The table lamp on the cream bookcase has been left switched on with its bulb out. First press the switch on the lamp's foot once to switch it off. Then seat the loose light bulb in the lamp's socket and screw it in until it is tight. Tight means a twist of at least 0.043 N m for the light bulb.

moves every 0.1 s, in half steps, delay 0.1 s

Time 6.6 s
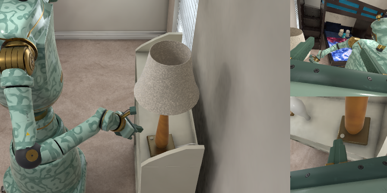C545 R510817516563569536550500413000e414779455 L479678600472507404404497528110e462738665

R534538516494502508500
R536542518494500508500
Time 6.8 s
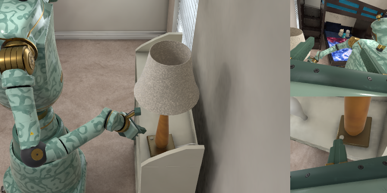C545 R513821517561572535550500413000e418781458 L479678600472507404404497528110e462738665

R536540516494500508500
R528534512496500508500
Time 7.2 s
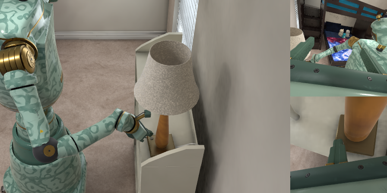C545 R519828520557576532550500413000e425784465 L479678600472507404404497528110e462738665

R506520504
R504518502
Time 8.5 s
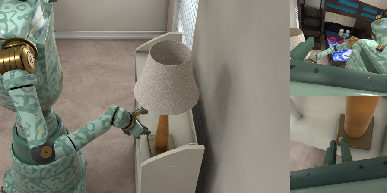C545 R513818521556577531548500412033e425782463 L478678599472507404404497528110e462738665

R515474604494506512521e567530590
R521482608494508512500e571524604
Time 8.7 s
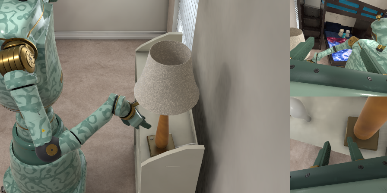C545 R514814533553580527546500411062e432785472 L479678600472507404404497528110e462738665

R521482606494508512519e569512606
R519482604494506510500e563502604
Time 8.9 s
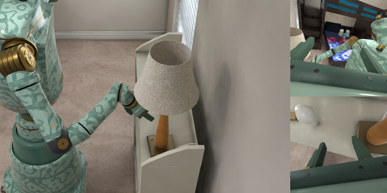C545 R516813542551582525543500410075e439787483 L479678600472507404404497528110e462738665

R519484596494506510507e555496598
R514488574496506506500
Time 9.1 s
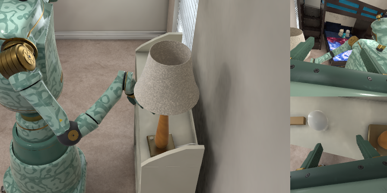C545 R518812552548585522542500409088e445786493 L479678600472507404404497528110e462738665

R508492550498504504500
R502494524
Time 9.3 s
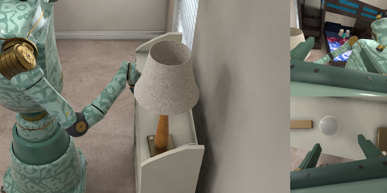C545 R519811559547586520539500408088e447786499 L479678600472507404404497528110e462738665

L498498498
hold
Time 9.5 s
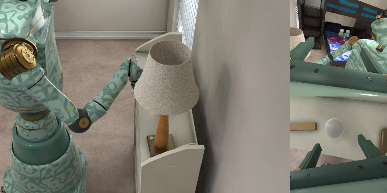C545 R520810561546587519539500408088e448785500 L479678600472507404404497528110e462738665

R500500500
R500502500500500502500
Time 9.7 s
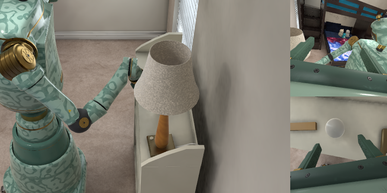C545 R520810561546587520539500408088e448785500 L479678600472507404404497528110e462738665

R502504502498500504500
R506510504496500510497
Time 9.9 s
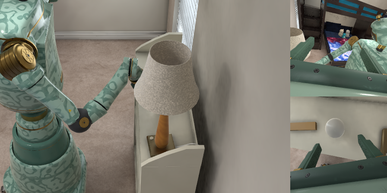C545 R520811562545587519539500408088e448785501 L479678600472507404404497528110e462738665

R510518506492500516500
R516524508488500522497
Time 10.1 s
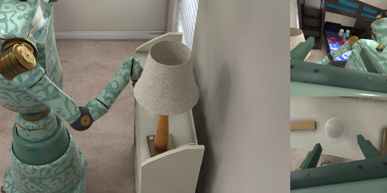C545 R521813563538591516539500408082e451784503 L479678600472507404404497528110e462738665

R516530512488500528500
R518530512488500530500
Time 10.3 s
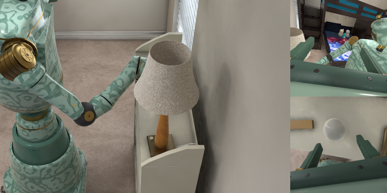C545 R523816563531594513539500408082e454780508 L479678600472507404404497528110e463738665

R518530510486500530500
R518528510486500528493
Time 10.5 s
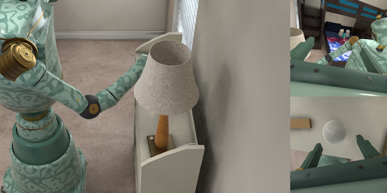C545 R525820565517598507539500408075e458776515 L479678599472507404404497528110e463738665

R518524512488500526500
R520520510490500524500
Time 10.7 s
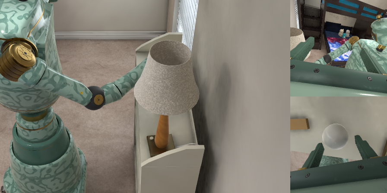C545 R527822566510599504539500408075e462770522 L479678600472507404404497528110e463738665

R518514508492500518500
R514508504494500510500
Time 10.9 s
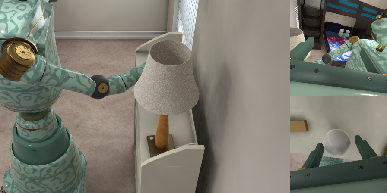C545 R528824567502600501540500408075e465762529 L479678600472507404404497528110e463738665

R506502500496500504500
R502498498498500500497
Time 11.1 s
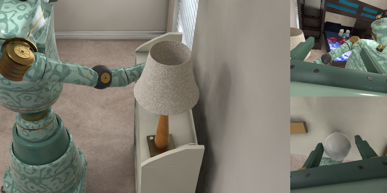C545 R529825567500600499540500408075e466757533 L479678600472507404404497528110e462738665

hold
hold
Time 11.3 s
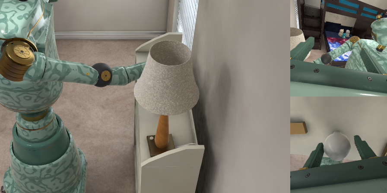C545 R529825567500600499540499408072e466757533 L479678600472507404404497528110e462738665

hold
hold
R496500504
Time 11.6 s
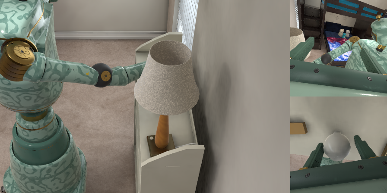C545 R529825567500600499540499408072e466757533 L479678600472507404404497528110e462738665

R494502506500500500494
R494502506
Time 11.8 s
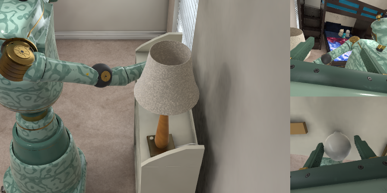C545 R529825568500600499540499408066e466758533 L479678600472507404404497528110e462738665

hold
R498500500500500500494
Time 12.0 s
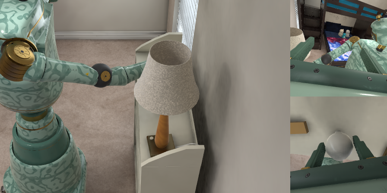C545 R528825568500600499540499408066e466758533 L479678600472507404404497528110e462738665

hold
R500500498500500500494
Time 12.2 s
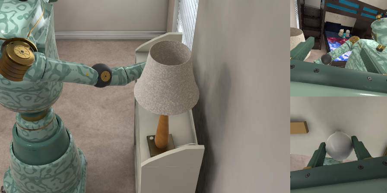C545 R528825568500600499540499408060e466758533 L479678600472507404404497528110e462738665

hold
R500498500500500500494
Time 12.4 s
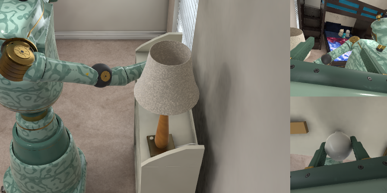C545 R528825568500600499540499408055e466758533 L479678600472507404404497528110e462738665

hold
R498498500500500500494
R498496498
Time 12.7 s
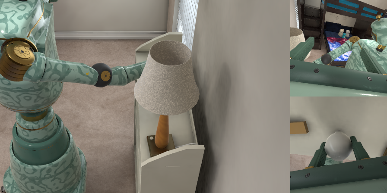C545 R528825568500600499540499408055e466758533 L479678600472507404404497528110e462738665

R498484494502500498500
R496470490504500496500
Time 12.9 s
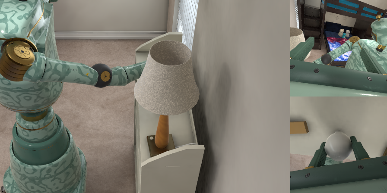C545 R528824568501600500540500408055e466759531 L479678600472507404404497528110e462738665

R488454486506502490500
R480444482508502484500
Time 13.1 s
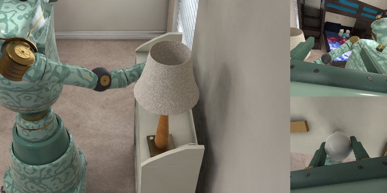C545 R528819566504600502539500408055e465764526 L479678600472507404404497528110e462738665

R468438476508502480500
R454430468510502478500
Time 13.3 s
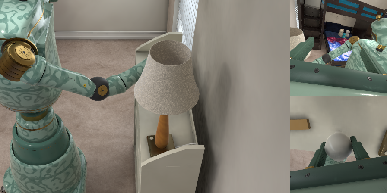C545 R526815565510599504539500408055e462771518 L479678600472507404404497528110e462738665

R442424464510502478500
R438422462510500478500
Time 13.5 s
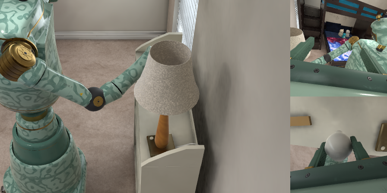C545 R519805560521597509538500407055e457777511 L479678600472507404404497528110e462738665

R438422462510500478500
R440424460510502478500
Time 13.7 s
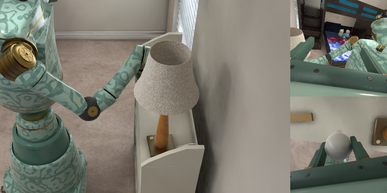C545 R513797556530595512538500407055e454781504 L479678600472507404404497528110e462738665

R440426460510504476500e487496420
R442430462510504476500e497480410
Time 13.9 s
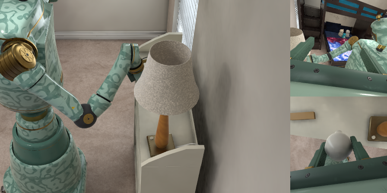C545 R507789552539591515536500407055e452781496 L479678600472507404404497528110e462738665

R448440468508502480500e501470418
R462456476506502486500e500476444
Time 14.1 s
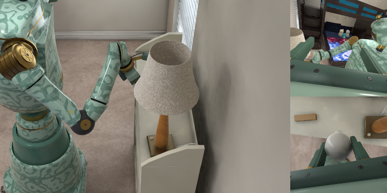C545 R501782548546587517535500406055e452779487 L479678599472507404404497528110e463738665

R476472486504500492500
hold
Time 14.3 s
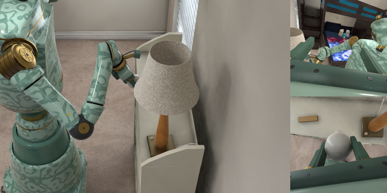C545 R499780547549585518535500406055e451777484 L479678599472507404404497528110e462738665

R496496500500500500500
hold
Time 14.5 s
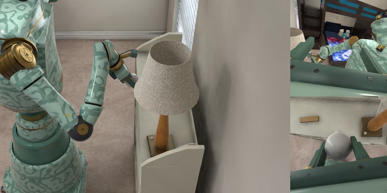C545 R498779547549585519535500406055e452777483 L479678600472507404404497528110e462738665

hold
R500500500
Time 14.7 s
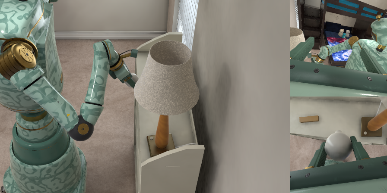C545 R498779547549585518535500406055e452777483 L479678600472507404404497528110e463738665

hold
hold
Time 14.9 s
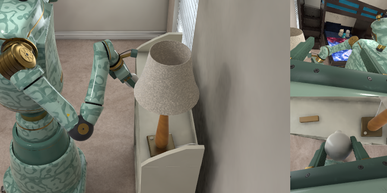C545 R498779547549585518535500406055e452777483 L479678600472507404404497528110e462738665

R498496500 L498498500
R498490500e508472482 L496490500e494488508
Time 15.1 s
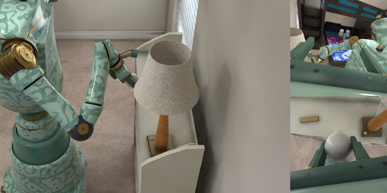C545 R498779547549585519535500406055e452776483 L479678600472507404404497528110e463738665

R498480500e512446468 L496478500e490472514
R498468498e510430468 L496468500e486458516
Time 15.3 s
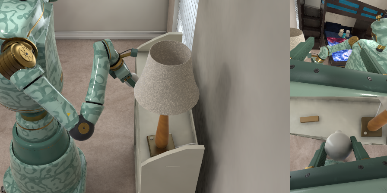C545 R499777547550585518535500406055e453771480 L479675600472507404404497528110e462735666

R496458498e506424472 L496460500e486452514
R498450500e506418476 L496452500e486442510
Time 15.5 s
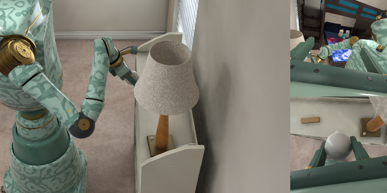C545 R498773547550585518535500406055e454763477 L478671600472507404404497528110e460730668

R500444500500500500500e508412478 L498444500e488436508
R500446500e504420484 L500446500e490438506
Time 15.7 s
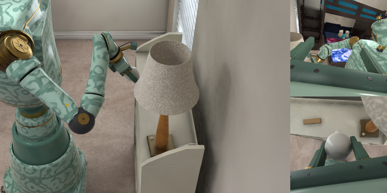C545 R498767547550585518535500406055e455754475 L478666600472507404404497528110e459723669

R498452500e498432488 L498452498e490444504
R498454498e498436490 L500454498e490446504
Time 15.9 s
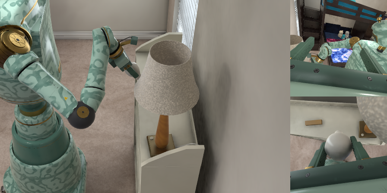C545 R498761547550585518535500406055e455747474 L478659599472507404404497528110e458717669

R498456498e498440490 L500456500e490450504
R500456500e498442492 L498456500e492450504
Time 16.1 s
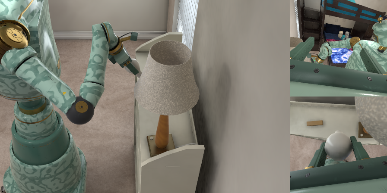C545 R498756547550585518535500406055e455740473 L478655599472507404404497528110e457712670

R500456500e498442494 L498456500e492450502
R498456500e498442494 L500456500e492452502
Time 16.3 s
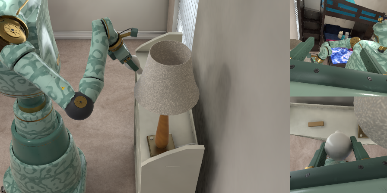C545 R498751547550585518535500406055e455734472 L478650599472507404404497528110e456707670

R498456500e498442494 L500456500e494452502
R498458500e498446496 L500458500e494452502
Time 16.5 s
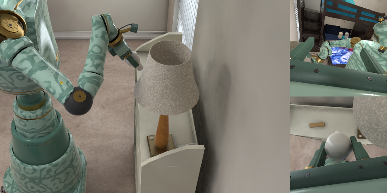C545 R498747547550585518535500406055e454728472 L478646599472507404404497528110e455702670

R500456500e498446496 L498458500e494452502
R500456500e498444496 L500456500e494452502
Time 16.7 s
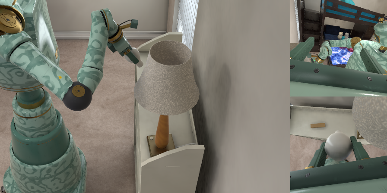C545 R498743547550585518535500406055e454723471 L478641600472507404404497528110e455697670

R500454500e498442494 L500456500e494450502
R498454500e500440494 L500454500e494450502
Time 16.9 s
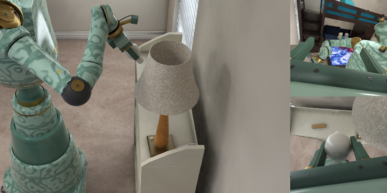C545 R498738547550585519535500406055e454717471 L478637600472507404404497528110e454692671

R498456500e500444496 L498456500e496452502
R500460498e498448496 L498460500e496456502
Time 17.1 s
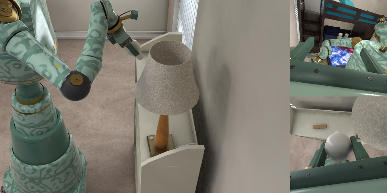C545 R498733547550585519535500406055e454711470 L478632600472507404404497528110e453687671

R500458498e498446496 L500460500e496454502
R498456500e500442496 L500456500e496450504
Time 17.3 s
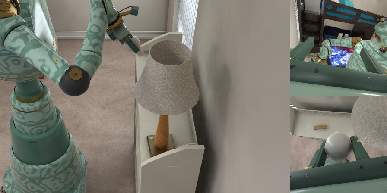C545 R499729547550585518535500406055e454705470 L479628600472507404404497528110e453682671

R498456500e502440496 L500456500e496450504
R498462500e500446496 L498462500e496458504
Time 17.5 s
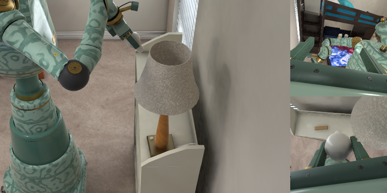C545 R498726547550585518535500406055e454699469 L479625600472507404404497528110e452677671

R500470500e498452496 L500470500e494464506
R500482500e498464496 L500482500e494476506
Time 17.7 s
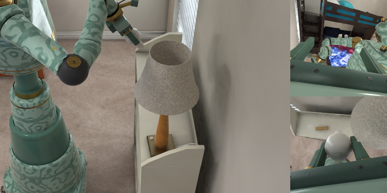C545 R499722547550585519535500406055e454694469 L479621600472507404404497528110e452673672

Re500478496
hold
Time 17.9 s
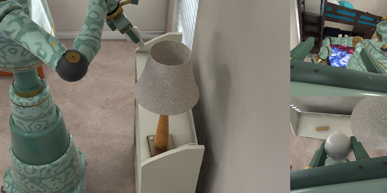C545 R499722547550585518535500406055e454691469 L479621600472507404404497528110e451672672

hold
hold
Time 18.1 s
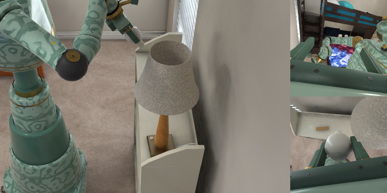C545 R499722547550585519535500406055e454691468 L479621600472507404404497528110e451672672

hold
R504482494500504500500
R510464486498510500500
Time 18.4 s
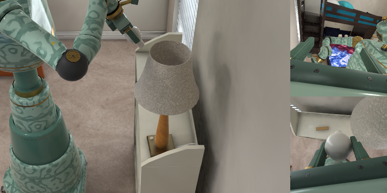C545 R499722547550585519535500406055e454690468 L479621600472507404404497528110e451672672

R520440478498518500500
R528420472496522498500
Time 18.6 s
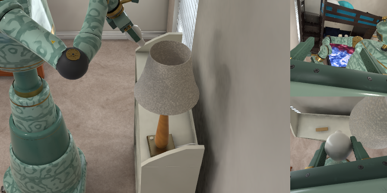C545 R501715544551585515529499404055e456686468 L479621600472507404404497528110e451672672

R534410464496524500500 L498498500
R538410458494524502500
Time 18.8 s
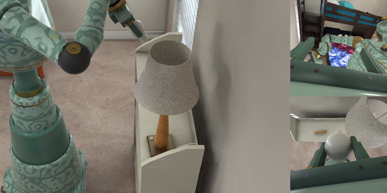C545 R504706541552585509521498402055e457679469 L479621600472507404404497528110e451672672

R546420448492516510500
R554434442492508518500
